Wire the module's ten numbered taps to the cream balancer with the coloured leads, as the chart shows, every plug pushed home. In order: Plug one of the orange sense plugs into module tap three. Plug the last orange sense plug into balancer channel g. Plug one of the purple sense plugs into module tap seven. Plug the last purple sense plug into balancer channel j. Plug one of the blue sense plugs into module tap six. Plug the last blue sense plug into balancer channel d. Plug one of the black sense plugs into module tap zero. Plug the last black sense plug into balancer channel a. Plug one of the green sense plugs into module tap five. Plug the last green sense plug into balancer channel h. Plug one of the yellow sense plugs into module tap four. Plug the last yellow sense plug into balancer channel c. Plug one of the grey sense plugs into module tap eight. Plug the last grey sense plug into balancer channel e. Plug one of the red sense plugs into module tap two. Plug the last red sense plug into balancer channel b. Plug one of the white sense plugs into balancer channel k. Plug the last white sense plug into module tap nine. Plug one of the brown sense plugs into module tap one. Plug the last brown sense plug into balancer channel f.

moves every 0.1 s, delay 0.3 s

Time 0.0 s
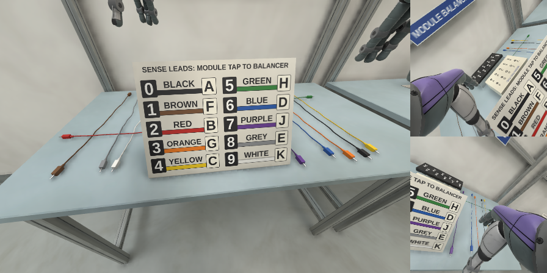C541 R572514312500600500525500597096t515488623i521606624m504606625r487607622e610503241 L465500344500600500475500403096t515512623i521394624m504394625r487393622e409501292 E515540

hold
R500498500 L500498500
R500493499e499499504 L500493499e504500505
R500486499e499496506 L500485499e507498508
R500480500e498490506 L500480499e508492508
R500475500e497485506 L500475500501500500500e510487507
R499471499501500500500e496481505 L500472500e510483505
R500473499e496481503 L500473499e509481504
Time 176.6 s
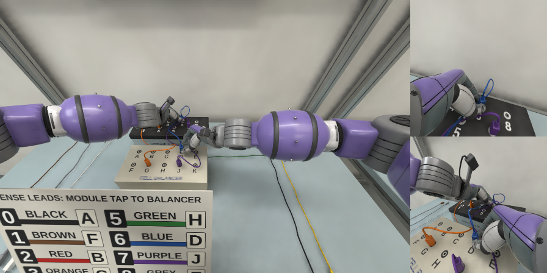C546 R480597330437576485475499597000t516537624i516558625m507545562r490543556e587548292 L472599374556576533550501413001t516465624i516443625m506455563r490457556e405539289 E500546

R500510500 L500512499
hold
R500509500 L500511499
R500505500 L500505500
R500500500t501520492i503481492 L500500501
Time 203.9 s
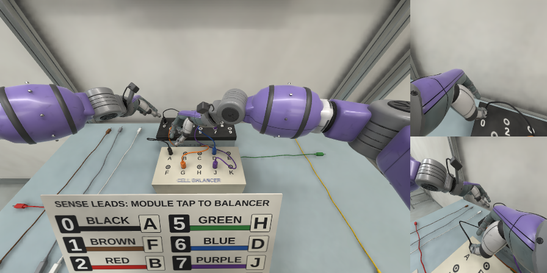C546 R474582331444577468450500586012t515528624i515566625m506543574r490540566e582543295 L448584369555577533551500414013t515473625i515434625m506457574r490460566e390533274 E500546

R538480520504504485500 L497480486
R543485522505505482500 L497485484
R544486522505505481500 L497485484
R544487523505505481500e503473495 L497484485
R543487523505505482500e502476495 L498485485
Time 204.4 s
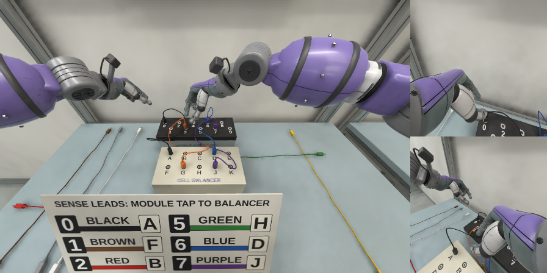C546 R492565340460588475455505589012t515528624i515566625m506543574r490540566e588526293 L445566363555577533551500414016t515475625i515432625m506457574r490460566e384525266 E500546

R543486523505505481500 L497485485
R543487522505505481500 L497486485
R543487522505505481500 L497486484
R540488521504504482500 L498486485
R532491517504503485500 L498488489
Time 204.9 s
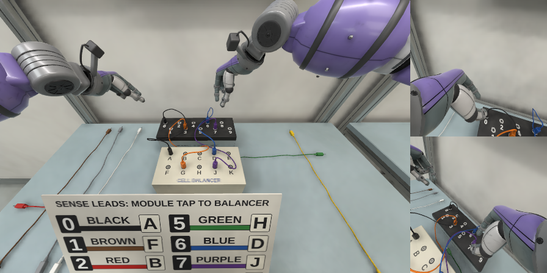C546 R514560351487598485465509593012t515528624i515566625m506543574r490540566e590517291 L444559356555577533551500414016t515475625i515432625m506457574r490460566e381524261 E500546

R522494512503502490500 L498492492
R511497506502501495500
R504499503500501498500
hold
hold
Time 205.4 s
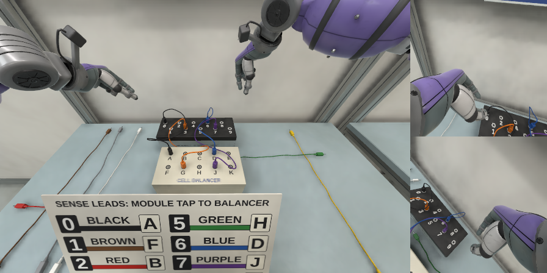C546 R531555360510599492473511596012t515528624i515566625m506543574r490540566e589512290 L443553349555577533551500414016t515475625i515432625m506457574r490460566e379523255 E500546

hold
B496497500
B490491500
R501500498 B483484500
R503499497501500500500 B475477500
B469472501
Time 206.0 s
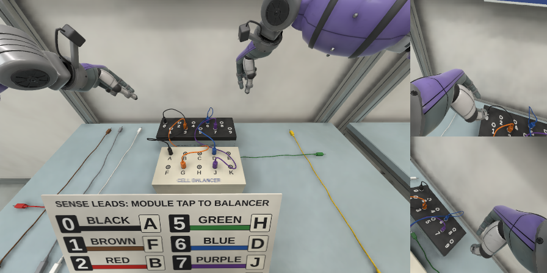C546 R531555360511599491474511596012t515528624i515566625m506543574r490540566e589511290 L443554349555577532551500414016t515475625i515432625m506457574r490460566e379523255 E500546

B465468501
B462466501
L500500500 B460464500
B459464500
B460464501
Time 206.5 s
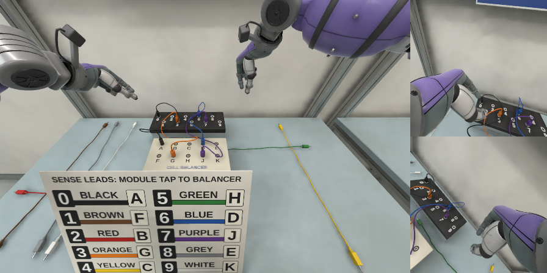C546 R532555360511599492474511596012t515528624i515566625m506543574r490540566e588511290 L443553350555577532551500414016t515475625i515432625m506457574r490460566e379523255 E500546

B464467501
B467470501
B472475500
B478480500
B486487500
